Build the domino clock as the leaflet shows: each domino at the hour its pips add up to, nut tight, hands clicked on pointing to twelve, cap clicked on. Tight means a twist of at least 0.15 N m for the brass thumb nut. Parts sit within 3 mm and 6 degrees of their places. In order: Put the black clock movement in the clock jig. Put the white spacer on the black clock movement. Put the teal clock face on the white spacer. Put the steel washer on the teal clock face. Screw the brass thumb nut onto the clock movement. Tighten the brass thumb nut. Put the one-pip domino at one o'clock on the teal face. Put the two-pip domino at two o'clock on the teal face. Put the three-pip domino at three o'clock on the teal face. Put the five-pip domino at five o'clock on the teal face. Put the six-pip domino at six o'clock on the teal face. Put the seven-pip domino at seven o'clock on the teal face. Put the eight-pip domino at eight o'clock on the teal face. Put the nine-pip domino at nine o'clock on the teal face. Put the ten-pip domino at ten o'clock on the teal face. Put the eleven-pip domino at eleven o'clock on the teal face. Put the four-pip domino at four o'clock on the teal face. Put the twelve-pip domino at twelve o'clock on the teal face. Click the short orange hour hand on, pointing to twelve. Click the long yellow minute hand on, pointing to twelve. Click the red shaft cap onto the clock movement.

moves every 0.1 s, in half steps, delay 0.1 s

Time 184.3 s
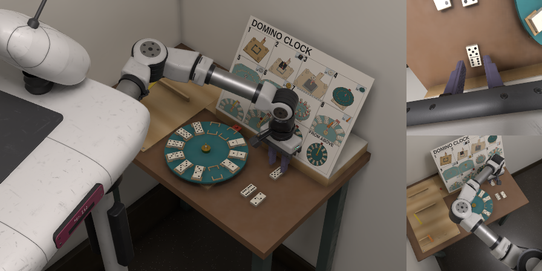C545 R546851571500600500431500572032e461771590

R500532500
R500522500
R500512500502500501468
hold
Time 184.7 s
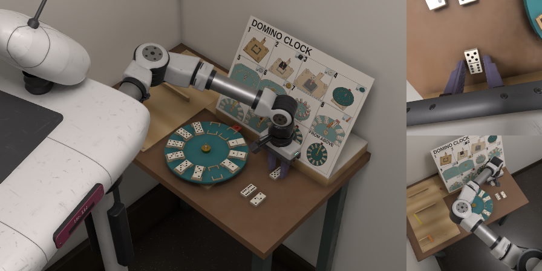C545 R546857572500600499431500572032e461774590

hold
hold
hold
hold
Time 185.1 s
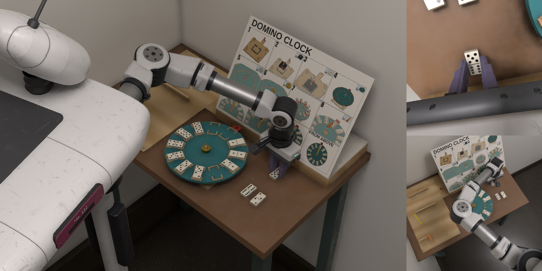C545 R546858572500600500431500572021e462774590

R500496500
R500478500
R497454501500504500500
R486430512500524500500
R471424526498548499500
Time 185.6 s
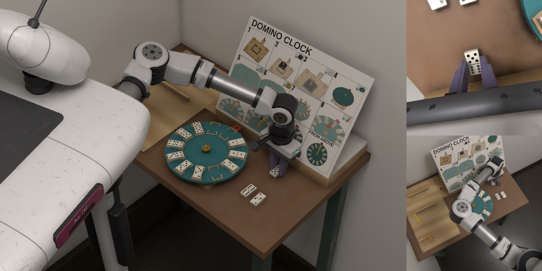C545 R546853572500600500431500573021e461772590

R453446542498576499500
R442478551500596500500
R436498555500606500500
R436502555499608502500
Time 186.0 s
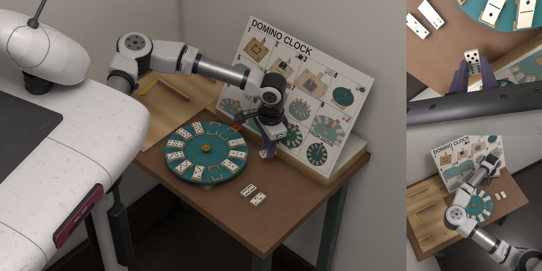C545 R537843579501600500472500596021e450767593

R436502555499610502500
R436500555500610500500
R436500557500610500500
R436500557500608500500
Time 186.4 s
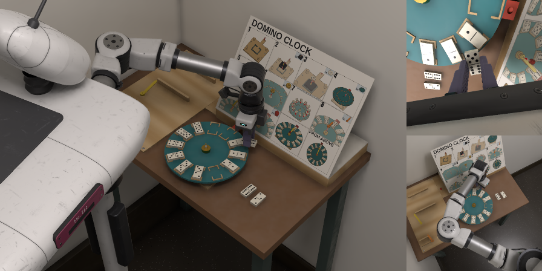C545 R524843589500600500546500589021e436769596

R436500555500608500500
R436500555500610500500
R436500555502610501500
R439504554502604501500
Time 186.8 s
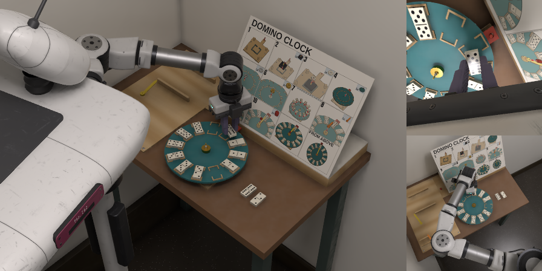C545 R511843601501600500594500534021e422771596

R456514540500578500500
R473524525499548502500
R489520509499522502500
R497510503
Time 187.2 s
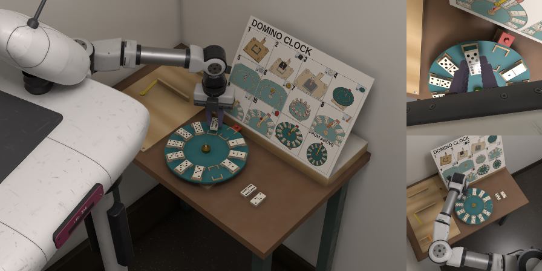C545 R501845609500600500598500479021e414773595

hold
R500500500
hold
R500500500
R501504498
R501508498
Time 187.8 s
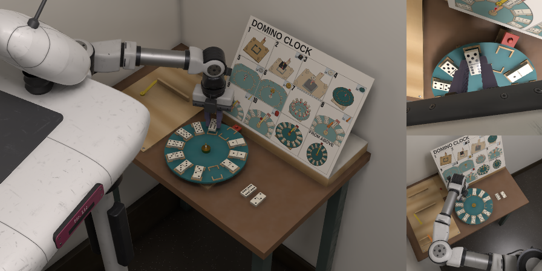C545 R501846609500600500597500476021e414774595

R501512498
R500512500
R500512500
R500508500
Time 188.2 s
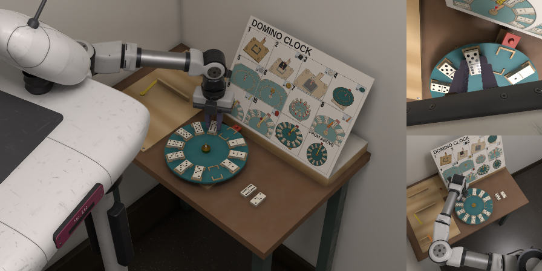C545 R501848609500600500597500476021e414775595

hold
R500504500500500500500
hold
hold
R500500500
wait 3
R500500500500500500510
R500500500500500500508
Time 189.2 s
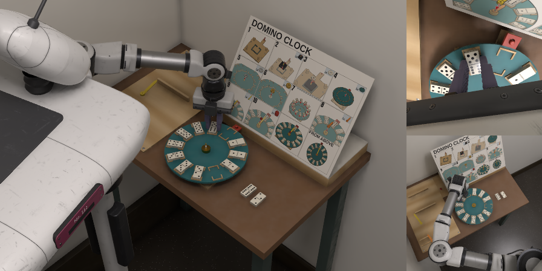C545 R501849609500600500597500476021e414775595

hold
hold
R500498500
R502482494
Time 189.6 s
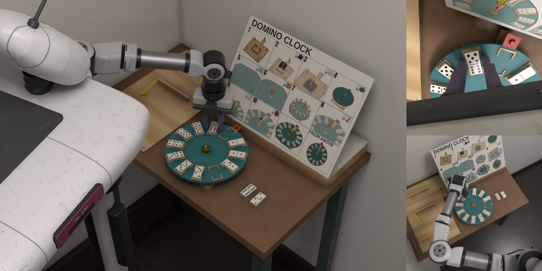C545 R501849609500600500597500476029e414775595

R507466485500504500500
R520458458500510500500
R533464429500516500500
R543478405500522500497
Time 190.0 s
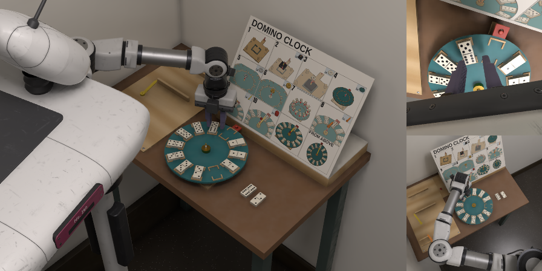C545 R504843603500600500596500472029e415772595

R547492398500524500500
R547500398500524500500
R547500398500524500500
R547500398500524500500
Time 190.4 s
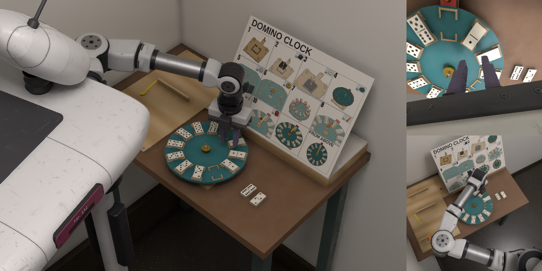C545 R513841584500600501590500457026e424770596

R548500396498524499500
R550500396498524499500
R547502398498524499500
R546516403500524500500
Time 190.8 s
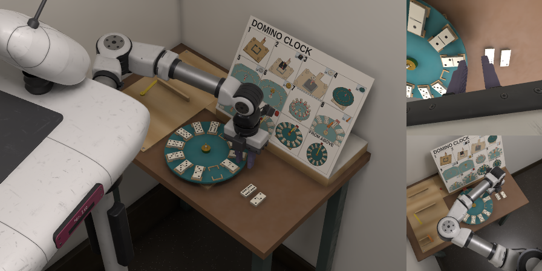C545 R524841563500600500582500442026e439770595

R540532414500520500500
R527544441500512500500
R513546473500506500500
R502532492
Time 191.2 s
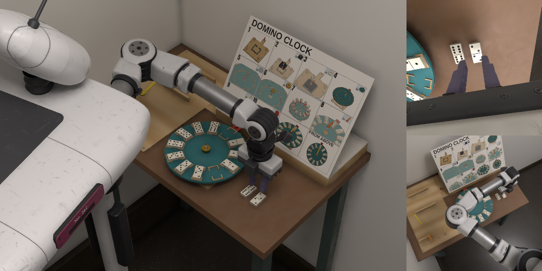C545 R531847548500600500574500433026e454772593

hold
hold
R500500500
hold
R500508500
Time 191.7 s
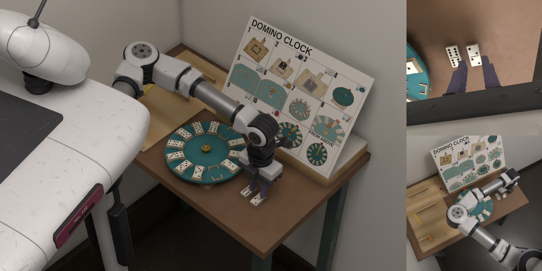C545 R531850548500600500574500433026e455774592

R500520500
R500532500
R500534500
R500528500
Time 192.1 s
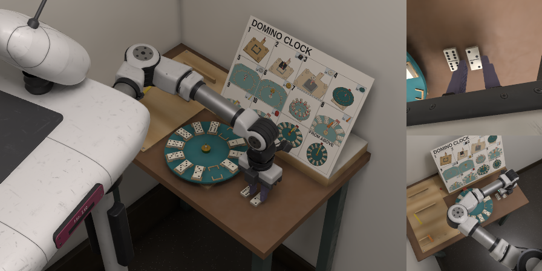C545 R531855548500600500574500433026e456776592

R500516500
R502508501498500499474
hold
R499500502500500500500
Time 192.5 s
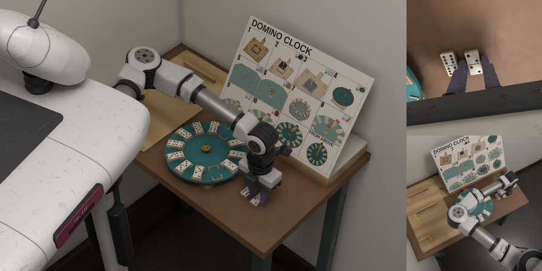C545 R531858548500600500574500432026e456778592

hold
hold
hold
R500492500
R501474498
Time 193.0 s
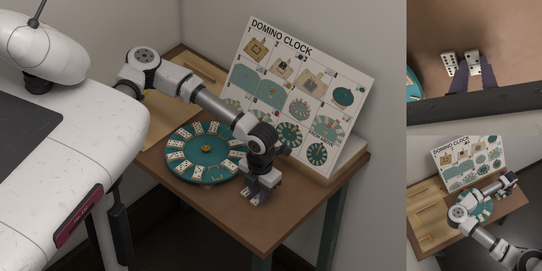C545 R531858548500600500574500432021e456778592

R495450503500496500500
R487430508500488500500
R466432521500466500500
R442456536500440500500e426476516
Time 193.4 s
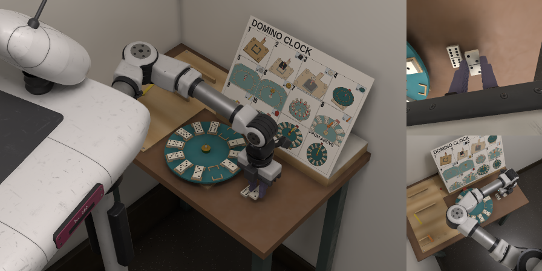C545 R530849548500600500576500435021e454774593

R424480547500422500500
R416494553500416500500
R416498553499414502500
R416502553499414502500
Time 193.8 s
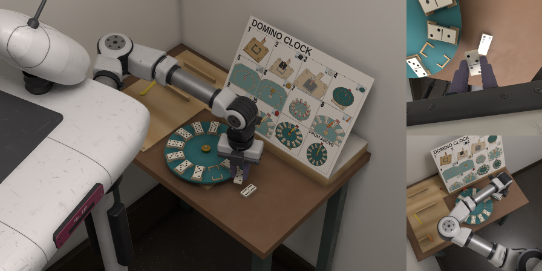C545 R516843557501600500597499478021e437769595

R432508541500430500500
R458522526500458500500
R482524511500480500500
hold
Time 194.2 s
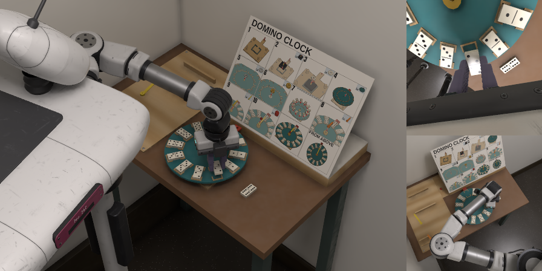C545 R503844565500600500597500525021e420768595

hold
hold
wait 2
R502504501
R502506501
